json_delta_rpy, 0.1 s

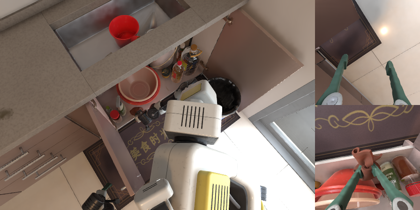R 482 -484 148, 31 -31 -90, 72 70 1, 14. L 545 89 337, 0 0 -100, 0 100 0, 124. Camera 282 -96 1597, 5 -32 -95, -99 -16 1

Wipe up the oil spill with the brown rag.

{"right": {"position": {"x": 8.1, "y": -5.2, "z": -11.3}, "grip": 0.06}, "left": {"position": {"x": 0.0, "y": 0.1, "z": 0.0}}}
